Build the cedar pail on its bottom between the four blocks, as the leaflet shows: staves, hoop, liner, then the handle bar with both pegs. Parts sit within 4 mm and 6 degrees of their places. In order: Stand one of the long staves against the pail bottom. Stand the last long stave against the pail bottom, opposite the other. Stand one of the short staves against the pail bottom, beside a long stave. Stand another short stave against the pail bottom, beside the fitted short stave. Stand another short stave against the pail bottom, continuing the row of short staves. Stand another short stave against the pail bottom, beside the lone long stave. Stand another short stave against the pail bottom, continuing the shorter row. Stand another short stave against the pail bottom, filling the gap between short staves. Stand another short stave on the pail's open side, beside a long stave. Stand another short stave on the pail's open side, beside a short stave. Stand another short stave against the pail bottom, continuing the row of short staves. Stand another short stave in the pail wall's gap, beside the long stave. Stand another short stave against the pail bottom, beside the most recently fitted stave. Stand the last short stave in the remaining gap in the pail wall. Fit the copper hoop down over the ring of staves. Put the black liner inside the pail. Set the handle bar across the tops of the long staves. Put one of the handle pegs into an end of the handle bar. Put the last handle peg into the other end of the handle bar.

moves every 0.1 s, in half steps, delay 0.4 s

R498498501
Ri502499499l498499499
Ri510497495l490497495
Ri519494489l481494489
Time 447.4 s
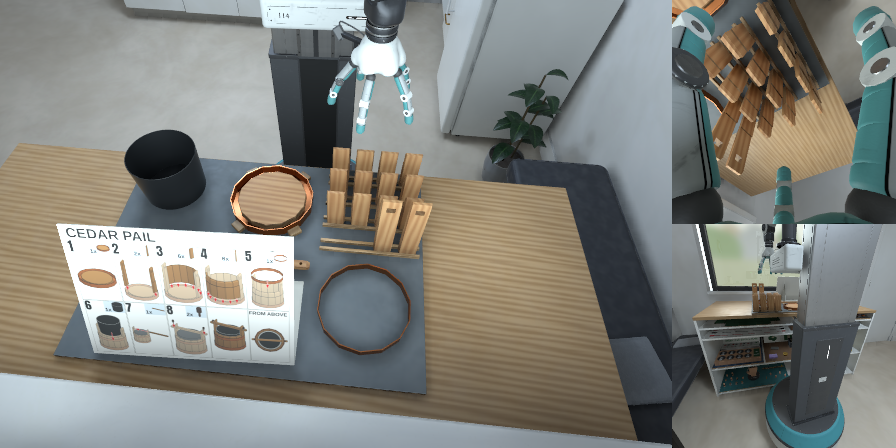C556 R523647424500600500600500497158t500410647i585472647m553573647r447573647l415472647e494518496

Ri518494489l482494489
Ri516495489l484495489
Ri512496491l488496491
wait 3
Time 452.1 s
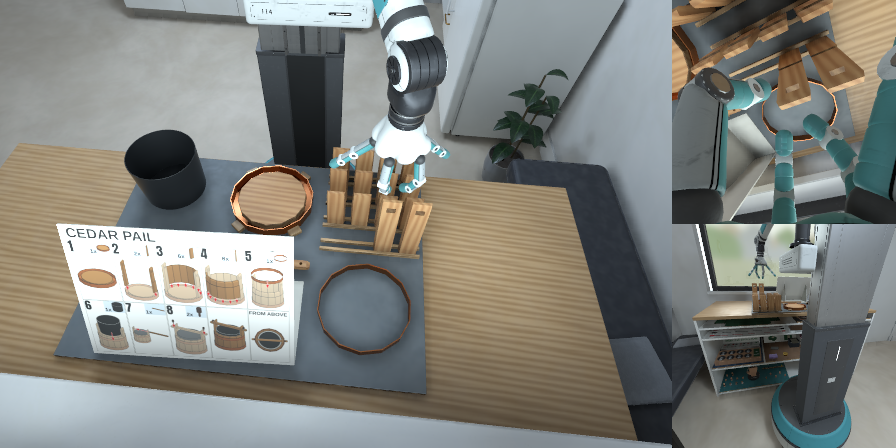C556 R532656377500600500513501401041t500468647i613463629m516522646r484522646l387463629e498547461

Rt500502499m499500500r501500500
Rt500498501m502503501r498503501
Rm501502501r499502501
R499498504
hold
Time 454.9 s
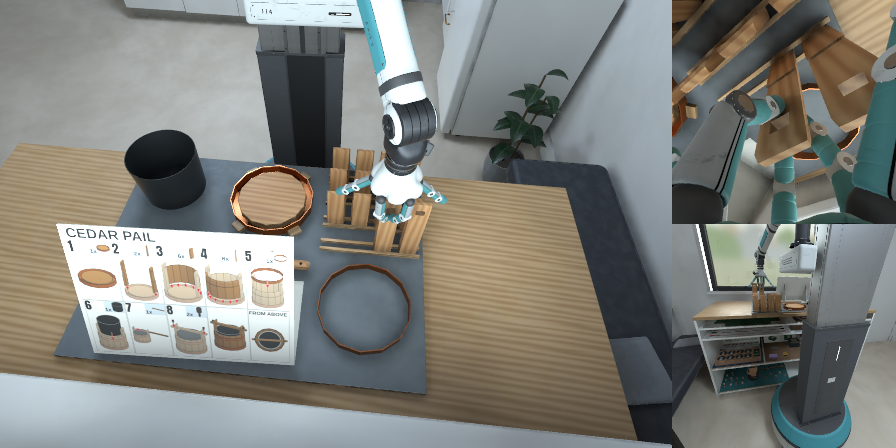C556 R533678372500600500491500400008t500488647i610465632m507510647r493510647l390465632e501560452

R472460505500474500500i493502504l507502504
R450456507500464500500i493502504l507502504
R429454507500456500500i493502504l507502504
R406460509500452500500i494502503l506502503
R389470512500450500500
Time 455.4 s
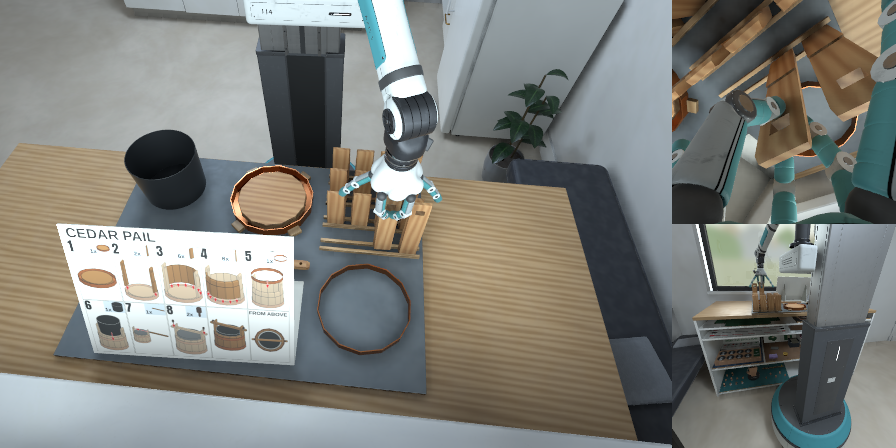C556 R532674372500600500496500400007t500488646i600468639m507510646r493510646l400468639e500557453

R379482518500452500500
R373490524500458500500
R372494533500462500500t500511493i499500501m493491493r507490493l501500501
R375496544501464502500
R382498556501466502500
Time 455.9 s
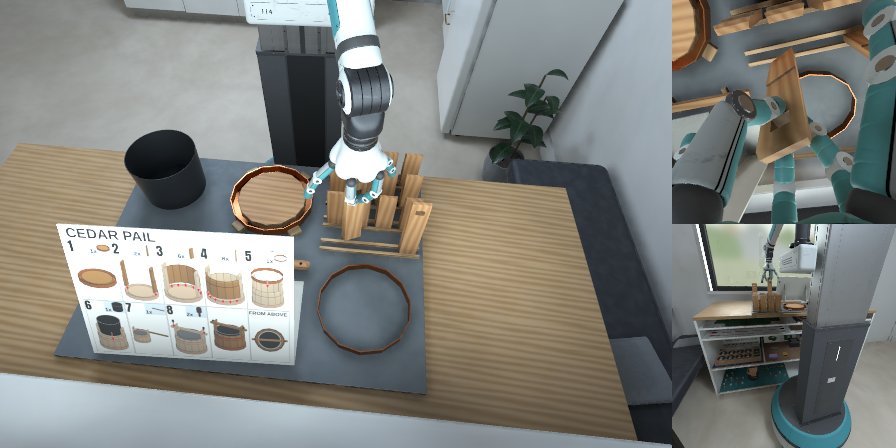C556 R513665374500600500532500405007t500488646i591470644m506510646r494510646l409470644e489547458

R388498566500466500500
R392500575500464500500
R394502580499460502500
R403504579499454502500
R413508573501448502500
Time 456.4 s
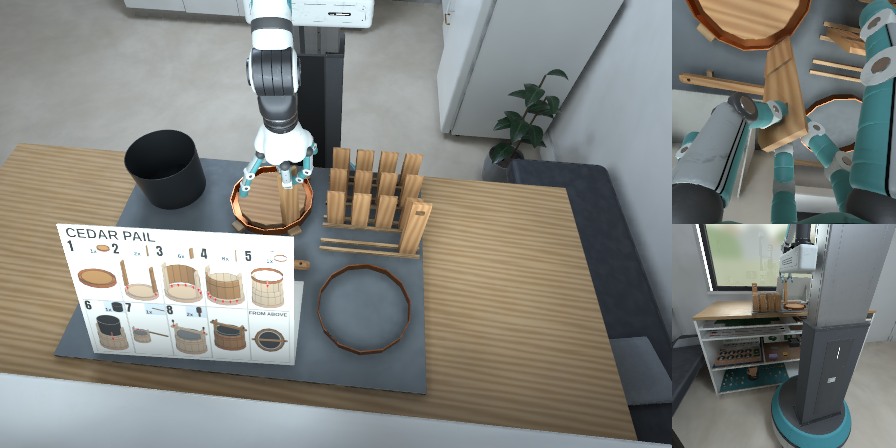C556 R476663384500600500568500427001t500492644i590471645m505507645r495507645l410471645e474538465

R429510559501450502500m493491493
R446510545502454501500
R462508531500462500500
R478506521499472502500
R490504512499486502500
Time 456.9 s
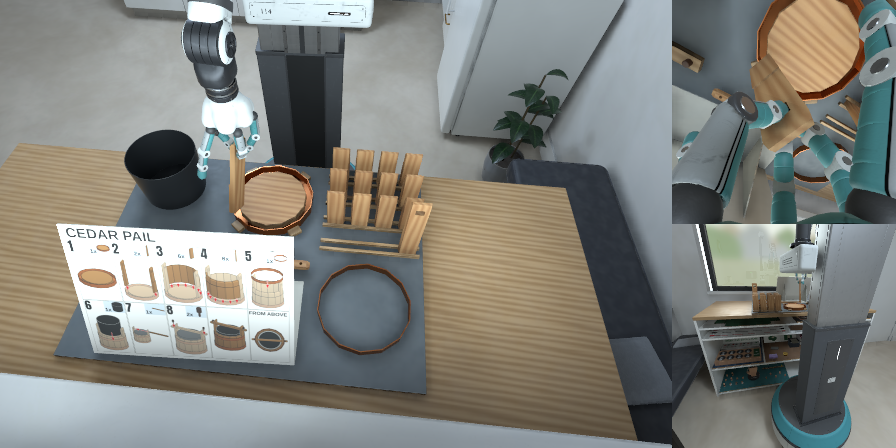C556 R448665404500600500592500461001t500492644i589471645m505507645r495507645l411471645e463530475

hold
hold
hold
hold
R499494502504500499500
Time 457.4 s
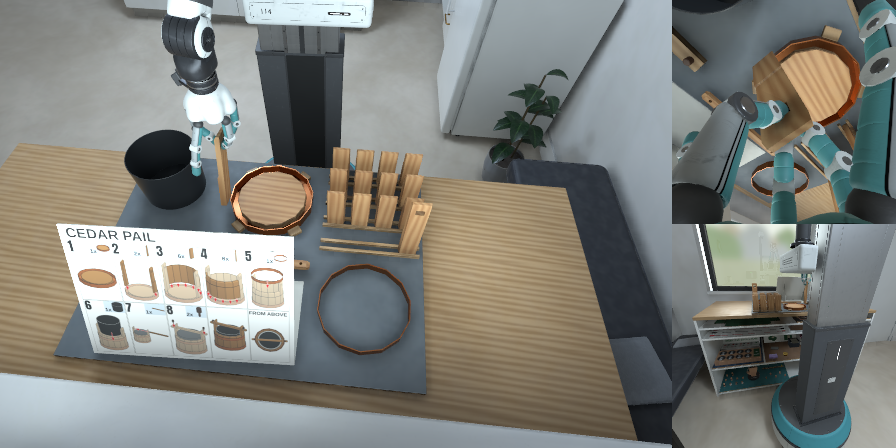C556 R439667412500600500600500490001t500492644i589471645m505507645r495507645l411471645e459529478

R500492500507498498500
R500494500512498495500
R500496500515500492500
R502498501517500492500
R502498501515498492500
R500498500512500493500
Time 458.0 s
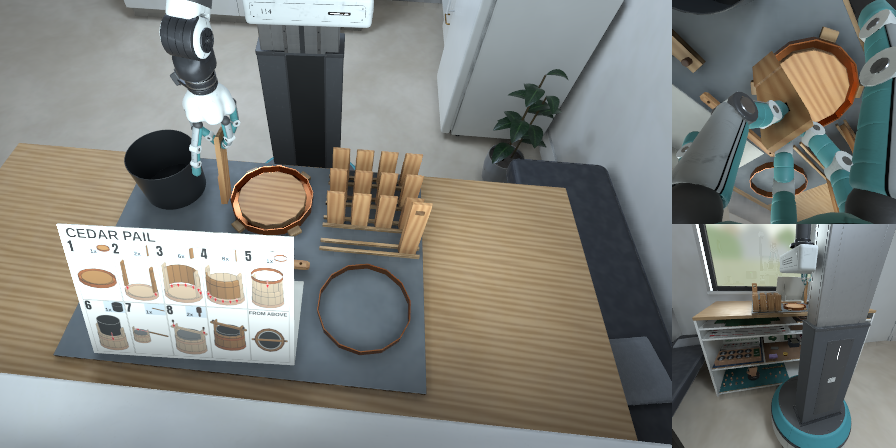C556 R439666411501600503600500491001t500492644i589471645m505507645r495507645l411471645e459530477

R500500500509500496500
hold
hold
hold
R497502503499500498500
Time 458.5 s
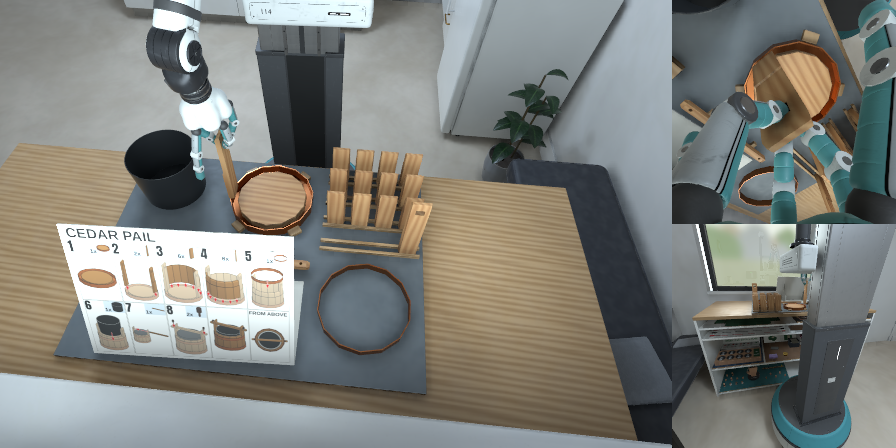C556 R440666411507598517599494491001t500492644i589471645m505507645r495507645l411471645e457534472

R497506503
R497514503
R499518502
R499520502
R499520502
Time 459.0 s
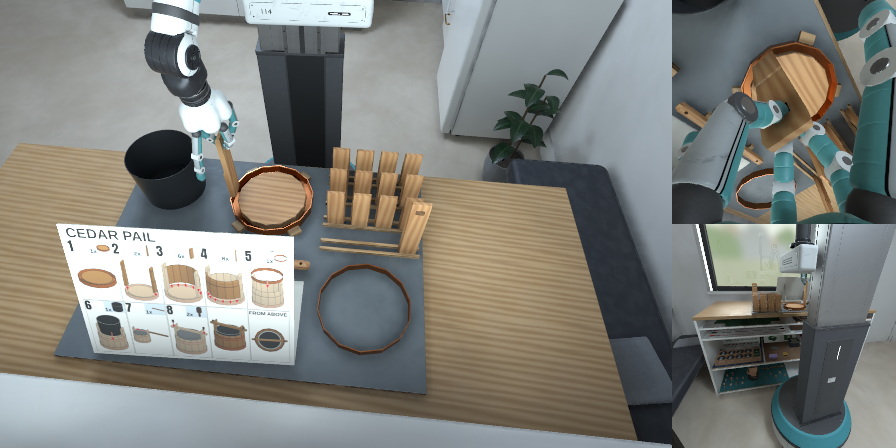C556 R440667411508598518599493491001t500492644i589471645m505507645r495507645l411471645e456535471

R499518502
R499510502
R499502502
hold
hold
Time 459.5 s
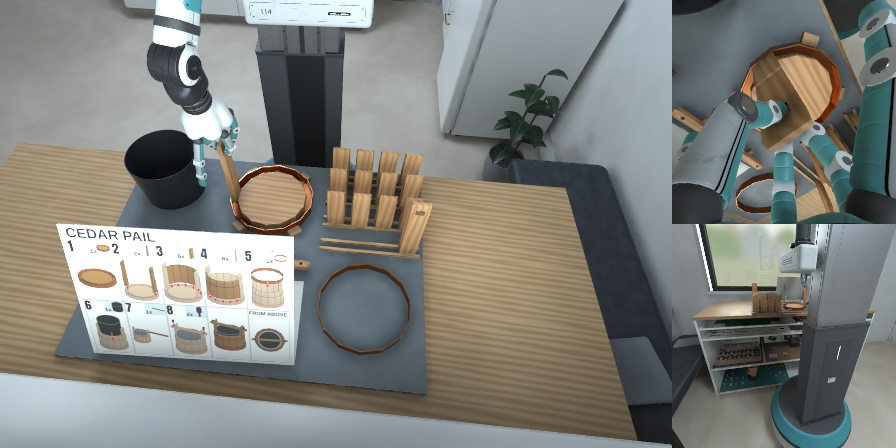C556 R439672411509598518599493491001t500492644i589471645m505507645r495507645l411471645e455537468

Rt500506497m496495497r504495497
Rt500501500m500499500r500499500
Rt500499500m500501500r500501500
R499500502m501501500r499501500
Rt500499499
Rt500498500m500500499r500500499
Rt500494500i502500499m502503499r498503499l498500499
Rt500487502i512496493m505507500r495508500l488496493
Rt500482502i513496492m507510501r493510501l487496492
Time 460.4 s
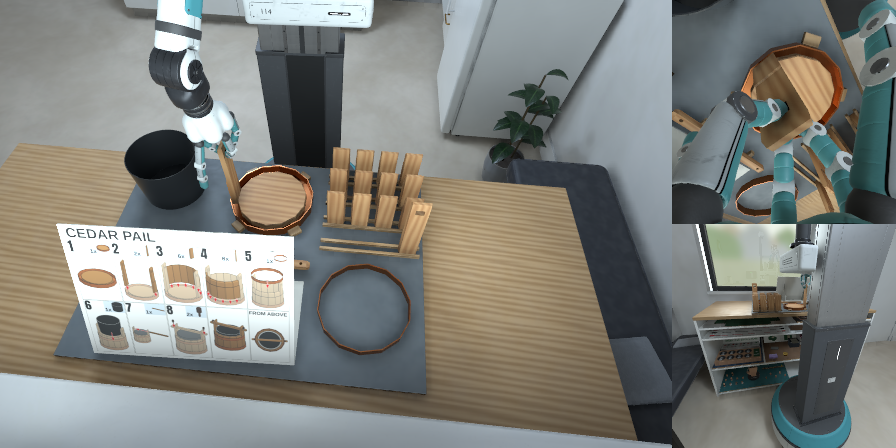C556 R440673411509598518599493491005t500491644i589471645m507509646r493509646l411471645e455538467

Rt500488502i513496492m507509501r494509501l487496492
Rt500495501i512496491r496506501l488496491
Ri511497491m502504501l489497491
Rt500501500
Rl495498496
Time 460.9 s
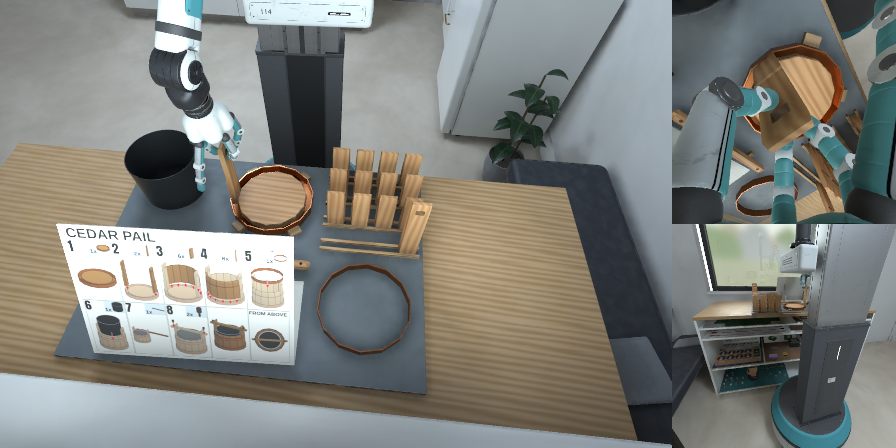C556 R439674411509598518599493491027t500476646i599468640m512516646r488517646l401468640e455538467

R499496502i502499498
hold
hold
R499496502
hold
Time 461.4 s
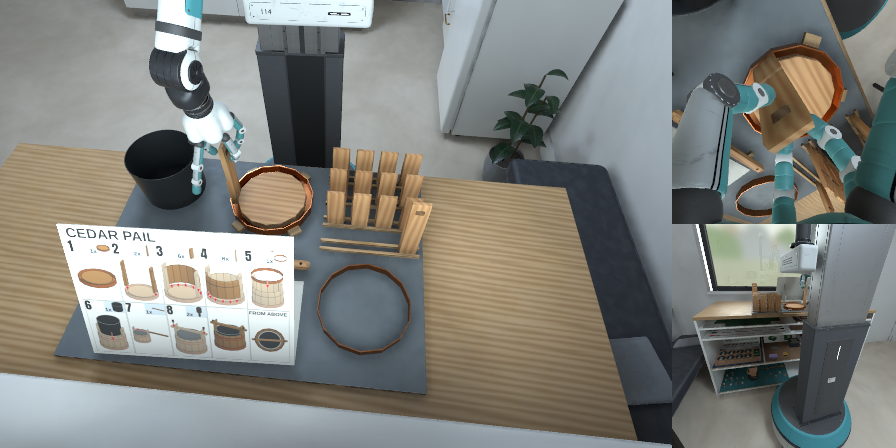C556 R439674411509598518599493491036t500474646i611464630m515521647r485521647l388464630e455538467

R499496502
R499490502500502500500
R499478502
R506462502499506502500
R513446497499512502500
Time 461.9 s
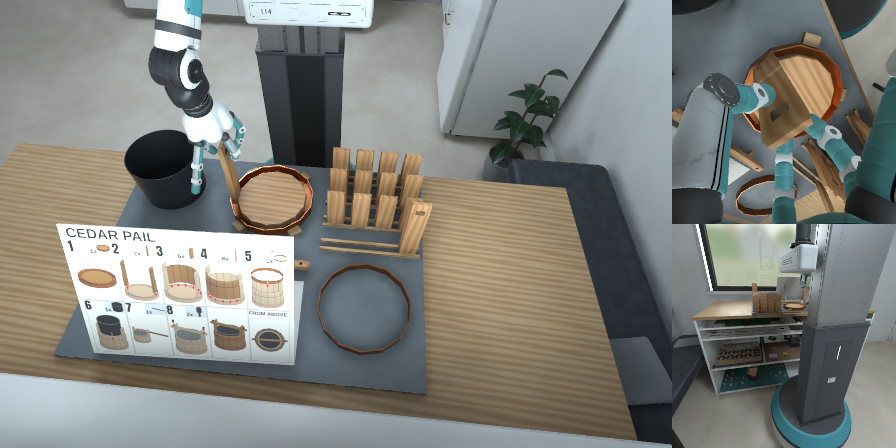C556 R439673411509598518599493491035t500474646i612464629m515521647r485521647l387463629e455538467

R527430491499520504500
R546422486500526506500
R569426478500530506500
R588436469500536506500
R602452462498538508500
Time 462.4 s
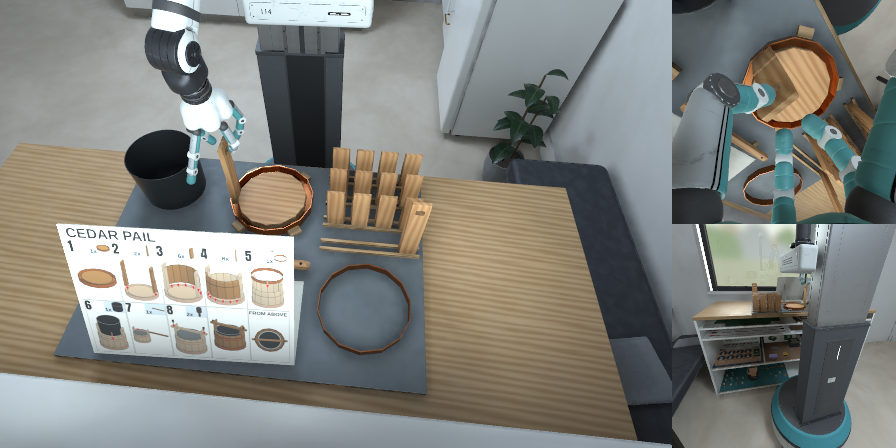C556 R441665411509598517599494486035t500474646i612464629m515521647r485521647l387463629e457534471

R614470457498538508500
R621484455498538506500
R623492456498538506500
R625496456496538505500
R625498454497538503500
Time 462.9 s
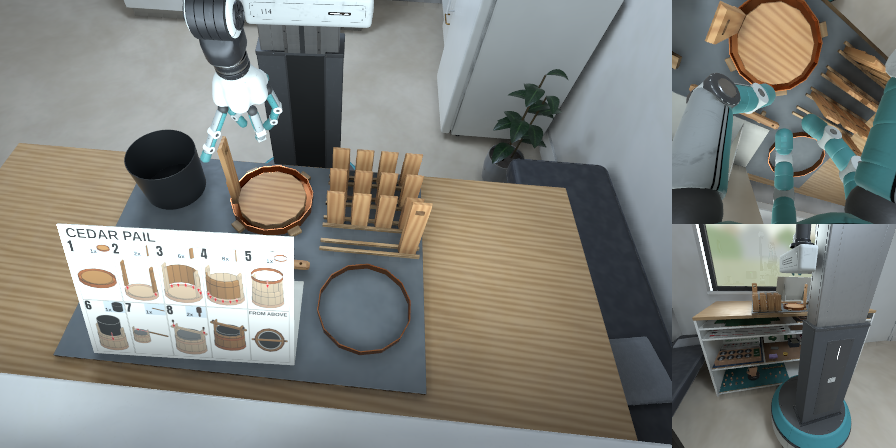C556 R465646402506599513588501453035t500474646i612463629m515521647r485521647l387463629e467528478

R623500454497538503500
R623500454495538503500
R623504456495538503500
R621510455495542503500
R614522457495546505500
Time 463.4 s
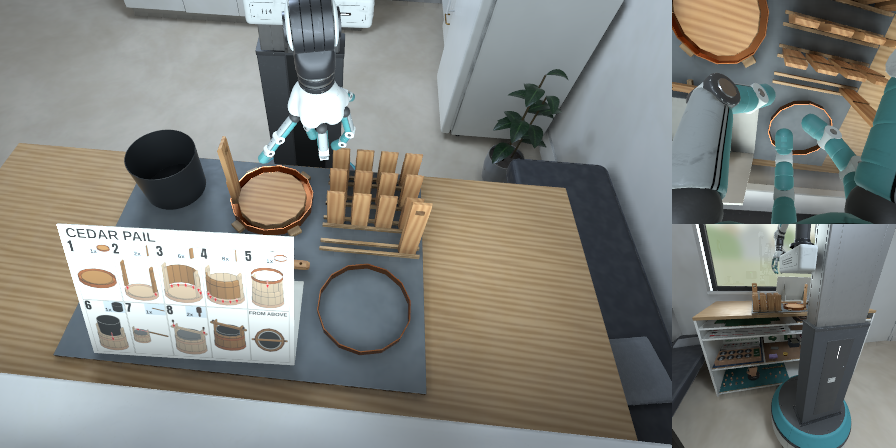C556 R500645389504599510565505424035t500474646i612463629m515521647r485521647l387463629e481532472

R602536462495552505500
R586546468493552502500
R565548477493548502500
R544544485493540502500
R524538490496530501500
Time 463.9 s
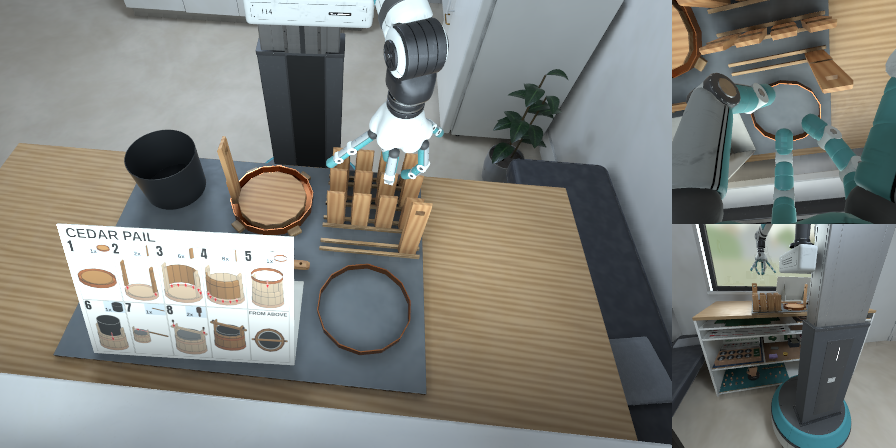C556 R534649376501600505530504405035t500474646i612463629m515521647r485521647l387463629e496545462

R509526496496518499500
R500510500498508499500
hold
hold
R498512501499498498500t500501500m499498500r501498500
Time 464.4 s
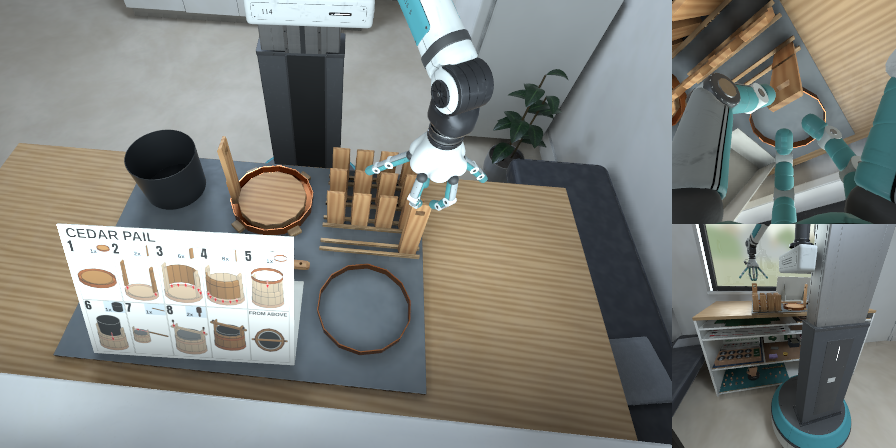C556 R548661371499600501492501400035t500474646i612463629m515521647r485521647l387463629e506558456

R496526501t500504500m497496500r503496500
R495534503t500504500m497495500r503496500
R496538501t500504500m497495500r503496500
R497540503t500504500m497495500r503496500
R498538501t500504500m497495500r503496500
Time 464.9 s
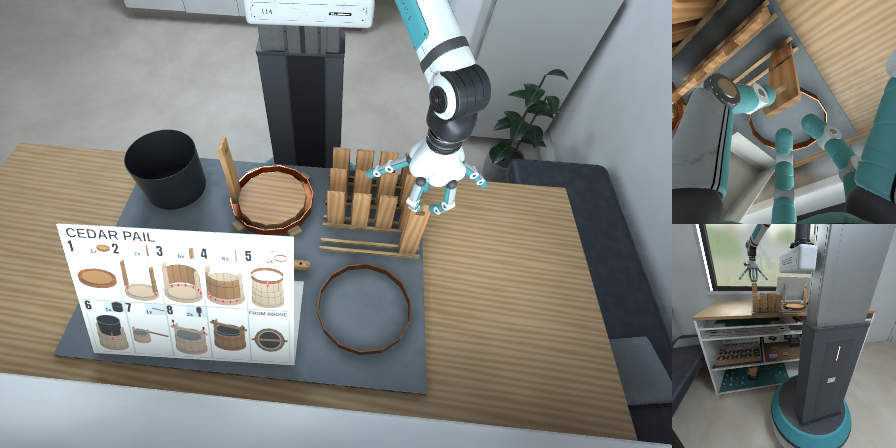C556 R548664371500600500491500400034t500474646i612463629m514520647r486520647l387463629e507559455

R497534503t500504501m497495500r503495500
R497528503t500504500m496495499r503495499
R497516503t500505500m496495500r503495500
Rt500506500m496495500r504496500
Rt500505500m497495500r503496500
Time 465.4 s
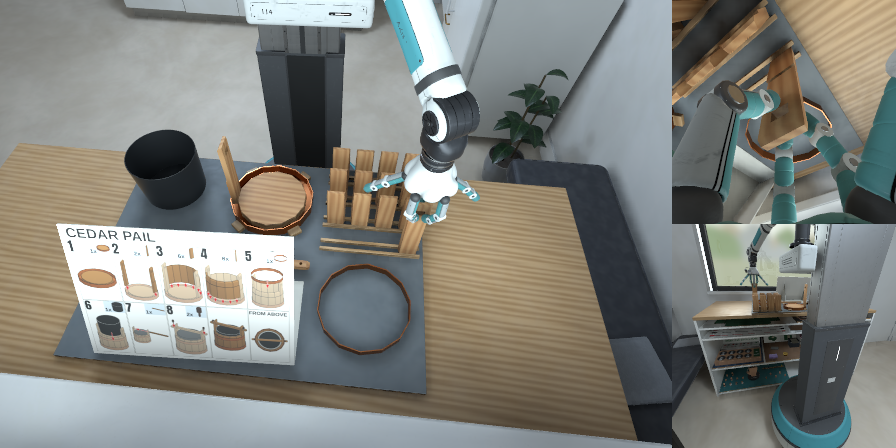C556 R548675371500600500491500400019t500481646i612463629m510513647r490514647l387463629e508564453

Rt500502499m498497498r502498499
R499498502t500507495i498501502m495493494r505494495l502501502
Rt500514491i495502504m492489491r508490492l505502505
R498490501t500517489i494502505m490487490r509488490l506502505
R497476503i494502505l506502505
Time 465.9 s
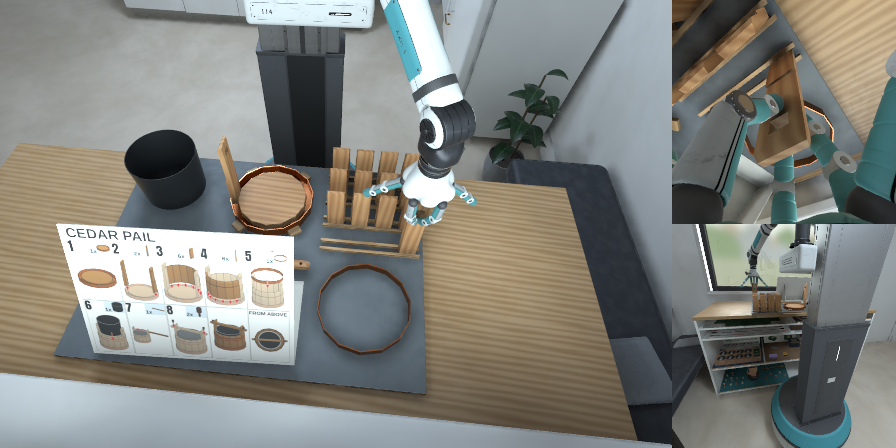C556 R548678371500600500491500400009t500486648i612463629m507509649r493510648l387463629e508566452

R497456503500506500500i494502505l506502505
R495438503500512500500i494502504l506502505
R489418503500518500500i494502504r508488492l506502505
R479402507500526500500i494502504
R461396512500538500500i493502504
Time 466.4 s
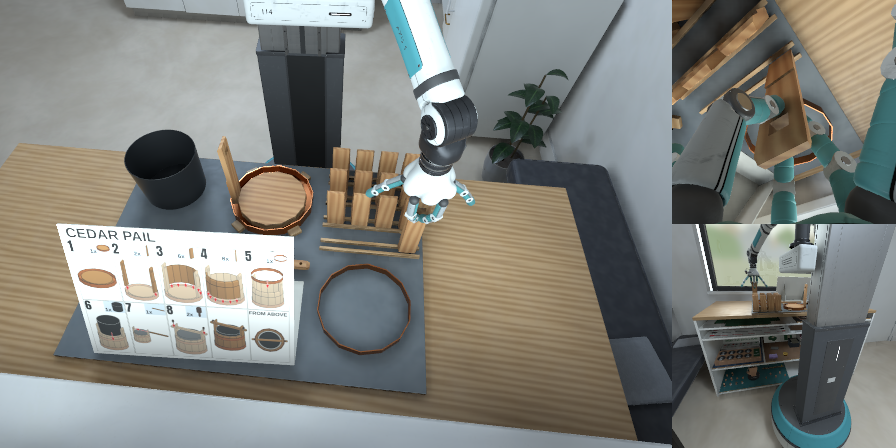C556 R548675371500600500490500400007t500487646i606466635m506508647r494508646l394465635e508565452

R443398517500544500500i493502504
R423414522500548500500i494502504
R406432525502552501500i495502503
R390454529502552501500i495502503
R379472532500552500500
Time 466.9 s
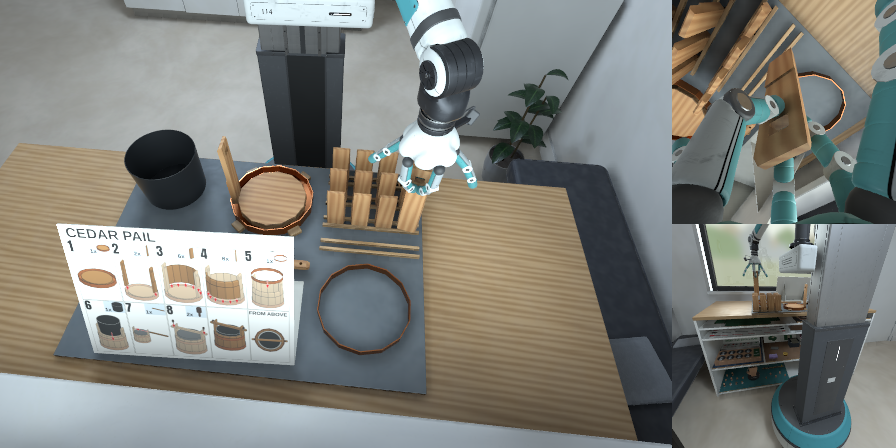C556 R542651372500600499464499407007t500487646i596469641m506508647r493509647l400467640e503552458

R373484537500552500500
R376492542502552501500
R391502555501550502500
R409510566501550502500
R432526572500550500500
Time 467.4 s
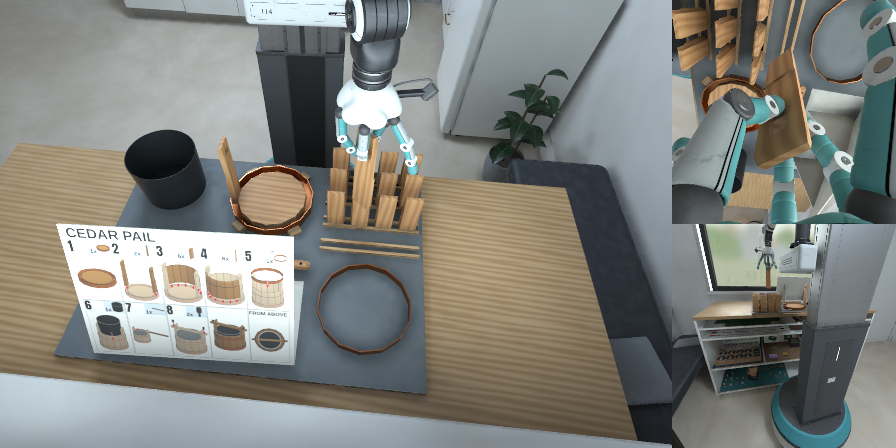C556 R513637379501600499424500435007t500487646i590471645m506508647r493508647l400467640e489535469

R452544574500548500500
R472564569501542502500
R490580559501536502500
R499584541500528500500
R499576525500520500500m493487491
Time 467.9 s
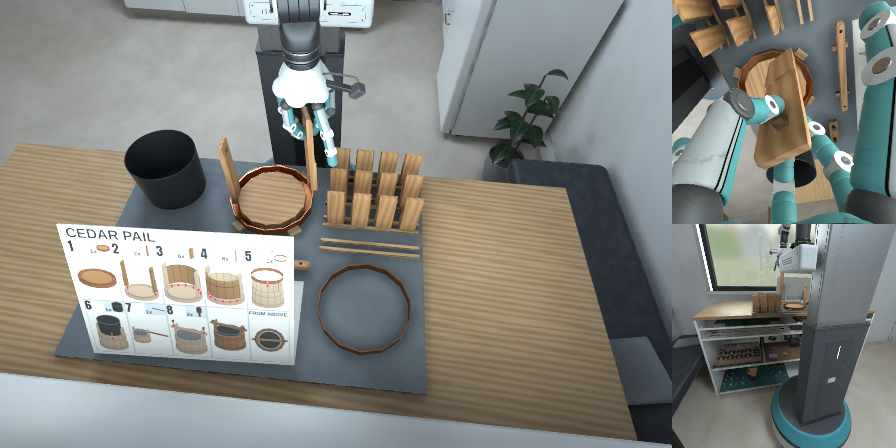C556 R488642396500600499402500478007t500487646i589471645m506508647r493508647l400468640e478526481

R498560514500514500500
R498542508500508500500
R499520504
hold
R498496501498500499500
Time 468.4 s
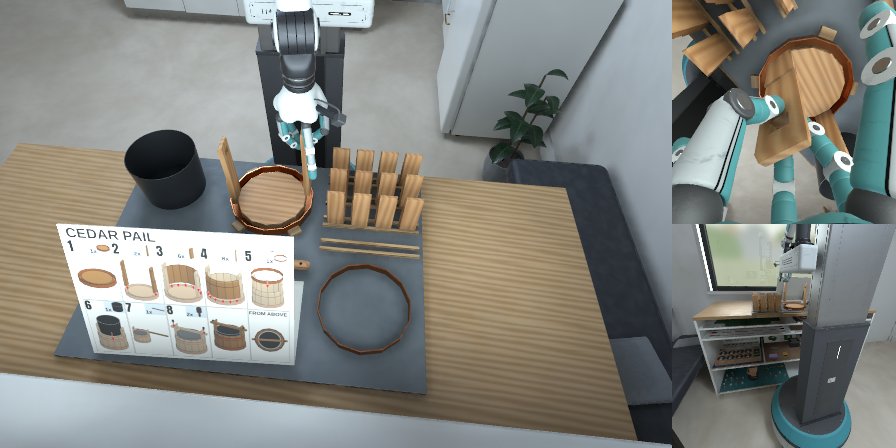C556 R486663407499600500400499507006t500487646i589471645m505508647r494508646l400467640e478527479

hold
hold
hold
R497498503
R495500503499502502500
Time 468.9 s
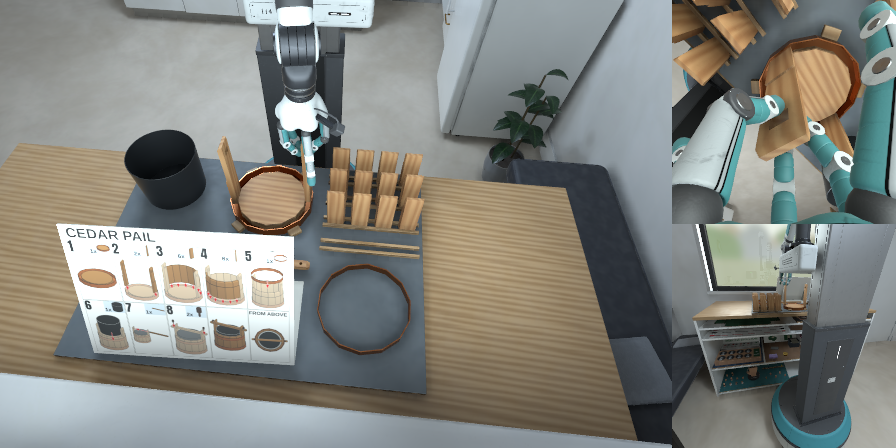C556 R486667407499600500400499509006t500487646i589471645m506508647r494508646l400468640e478529476

R495502503
R497508503
R497512503
R498516501
R499520502
R499522502
R497520503
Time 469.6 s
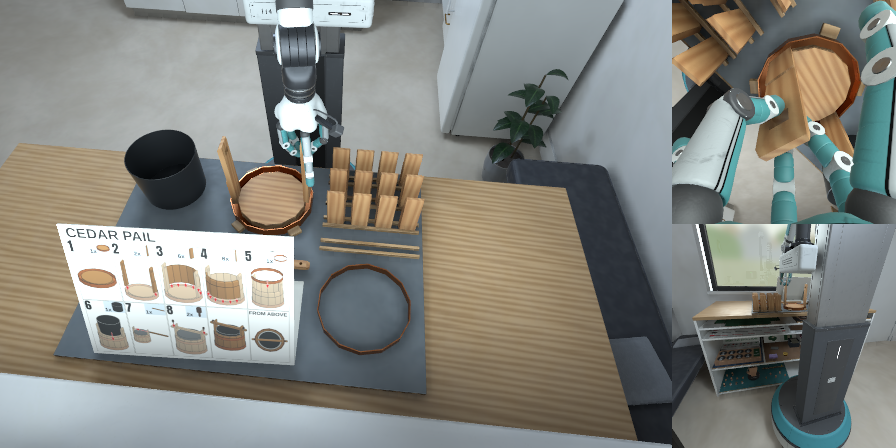C556 R485668407498600499401499510006t500487646i589471645m506508647r494508646l400467640e478530475

R497516503
R498510501
hold
hold
Rm493486491r507487491
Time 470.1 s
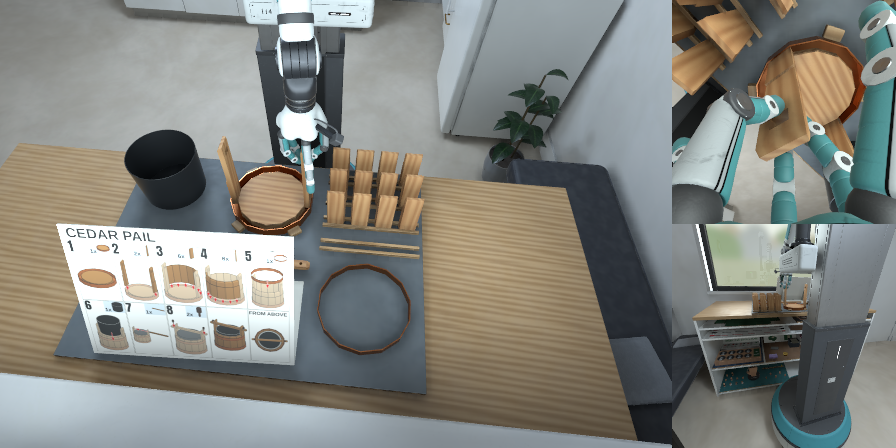C556 R485674407498600500401498510006t500487646i589471645m506508647r494508646l400468640e479532471

R499498504
Rt500512493m495489493r506490493
Rt500504498m498496498r502497498
R498500501t500499500m500501500r500501500
Rm500501500
R498498501m500501500r500501500
R498496501t500500499m500501499r500501499
R499494504t500497499m501502499r498502499
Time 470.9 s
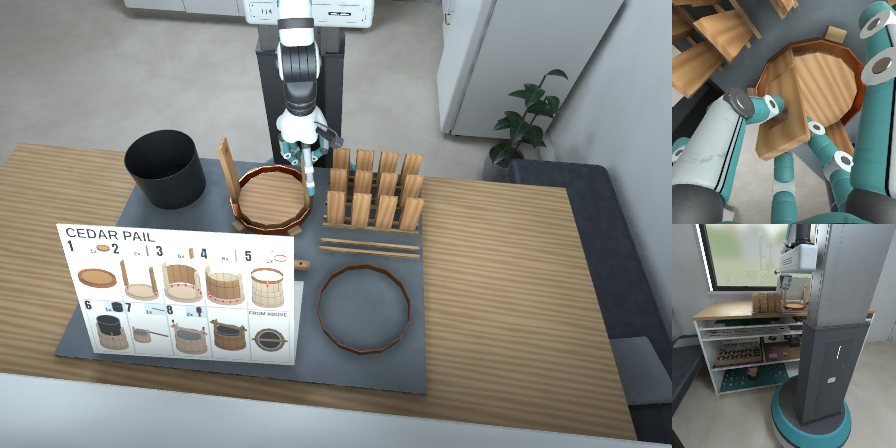C556 R485676407498600500401499510008t500486647i589471645m506508647r493509647l400468640e479533471

R499484504t500493499i508497496m505506499r496506499l496499497
R498472501500496500500t500491500i513495492m506507500r495507500l492497493
R500452500499488498500t500495501i518494488
R502436499499482498500t500499501i515495489l494498495
R505426495501468498500i511497492
R513422489501454496500i507498495l489497491
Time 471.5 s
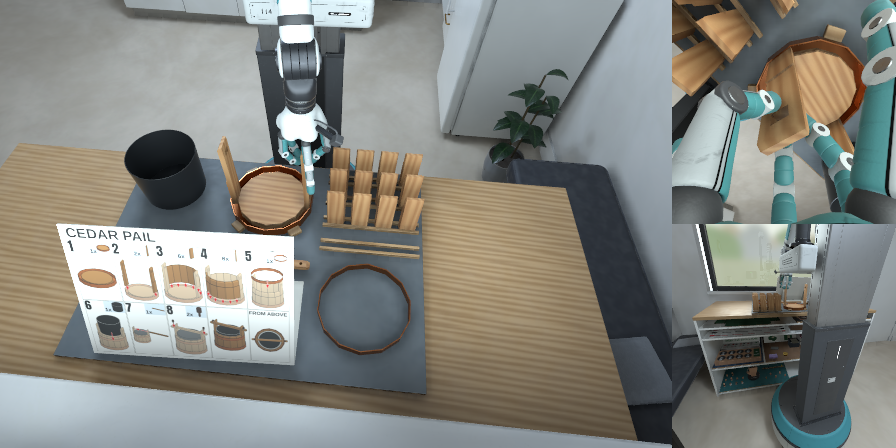C556 R485674407498600500400498510019t500480646i593470644m509513646r490513646l399467639e479532471

R521432483500440494500
R527448478498426493500
R532474474497416495500i502499498l496499496
R535498470495412495500
R535526470494412492500i502499498l498499498
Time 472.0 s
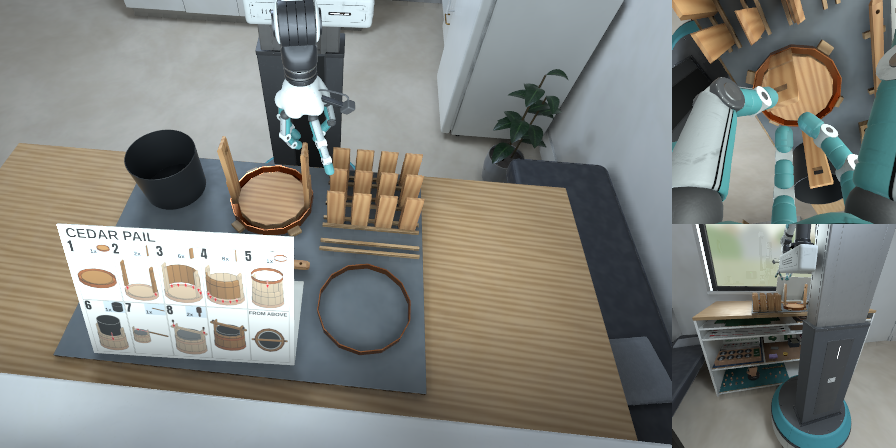C556 R488655405502600499402501479028t500478647i612464630m513517647r487518646l393465634e478526481

R533548472494416492500l497499497
R529570477493428494500
R524584482493442496500
R516584488493458496500
R510574494495472496500
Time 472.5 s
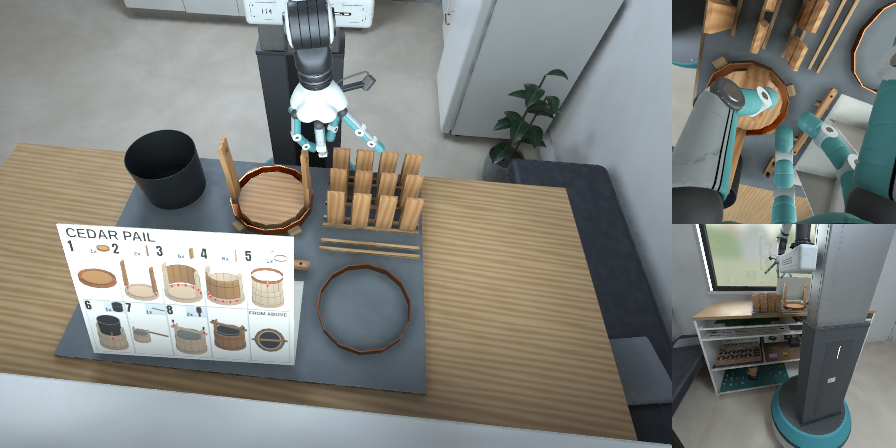C556 R498655397508600499448504414028t500478647i613463629m513517647r487518646l389464631e480528478

R504556499497486497500
R500540500498496499500
R498520501
hold
hold
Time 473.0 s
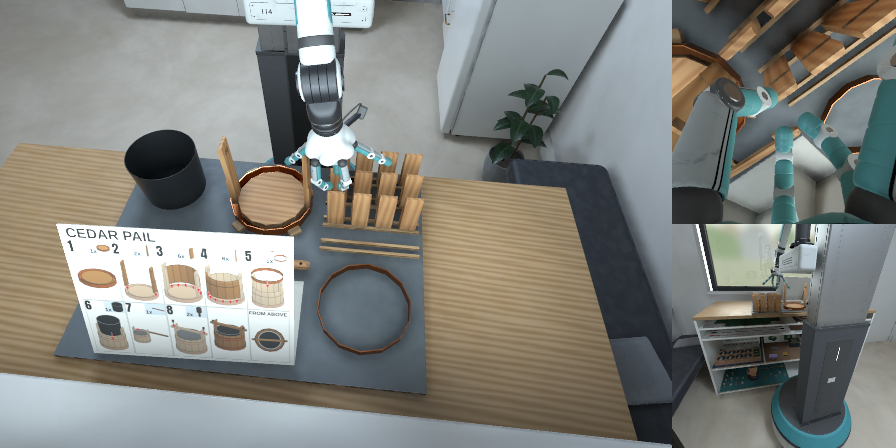C556 R504677393512599500490501401028t500478647i613463629m513518647r487518646l389464631e484539464

hold
R498508501t500502500m499498500r501499500l498499498
R498518501500498500500t500505500m497496500r503496500
R498526501t500505500
R498528501t500505500m496496500r503496500
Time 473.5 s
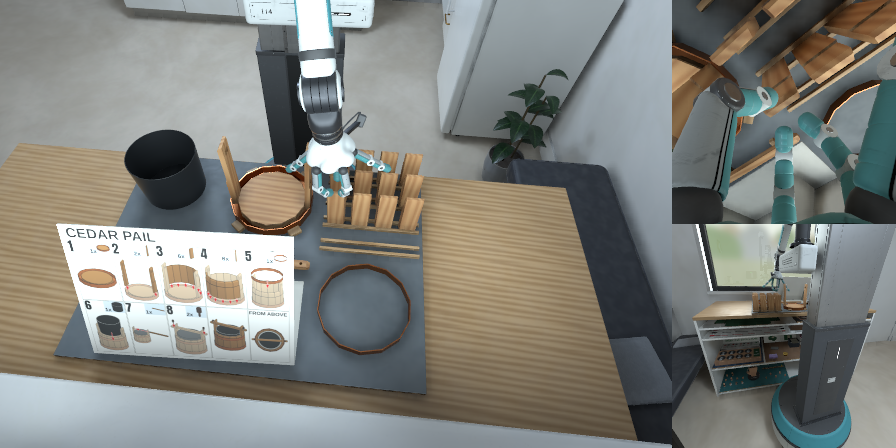C556 R504681393512599499490500400028t500478647i613463629m513518647r487518646l389464631e484542461

R499526502t500505500m496496500r503496500
R499518502t500505500m496495500r503496500
R497510503t500505500m497495500r503496500
Rm496495499r503496500
Rt500502499m499497498r501499499
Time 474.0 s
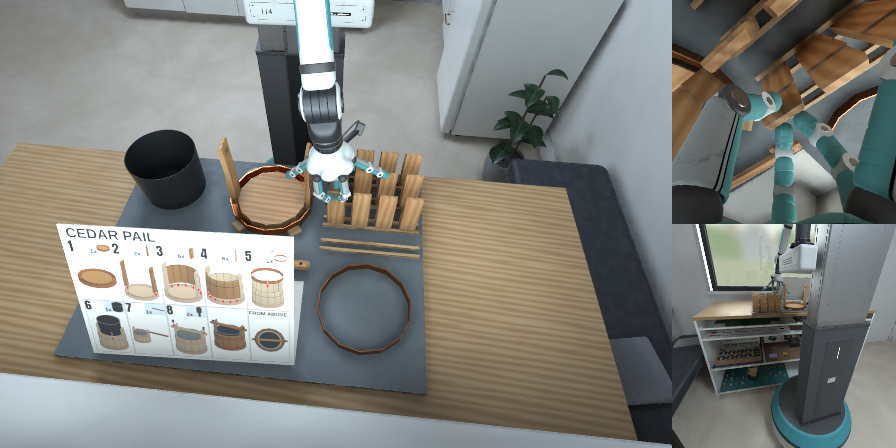C556 R504687393512599499491501400017t500483647i613463629m510513647r490514647l387463629e485546458

Rt500507496i499501501m496494496r503495497l501500501
R499498502t500512493i496502504m494491494r505492494l504501504
R499496502t500514491i493502506m493489492r507490493l508503507
R498488501
R498478501t500514492i494502505m493489493l506502505
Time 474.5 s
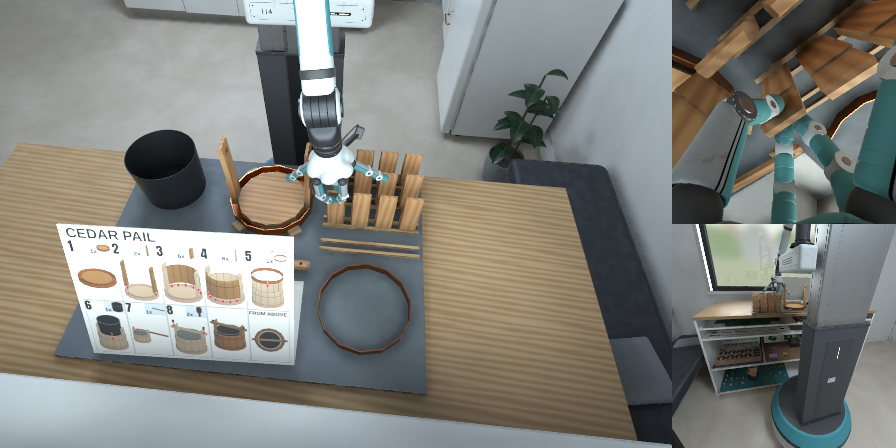C556 R504689393512599499491500400010t500486648i613463629m507510648r493511648l387463629e485547456

R498460501i494502505l506502505
R499440502498498499500i494502505l506502505
R499416502498494499500
R497398503500492500500
R498382501502492501500
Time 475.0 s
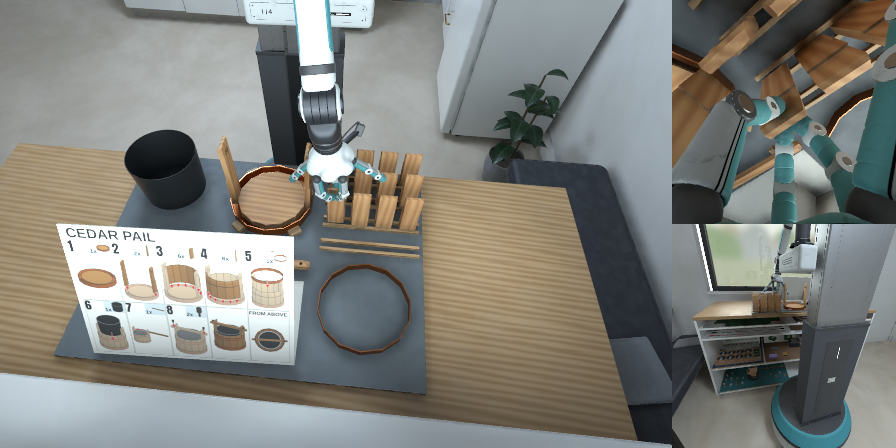C556 R504686393512599499491500400008t500488646i605466636m506510647r493510646l395466636e485546457

R498374501499490502500
R496370501499486502500
R489368503502480501500
R474374503499472502500
R459384505499462504500
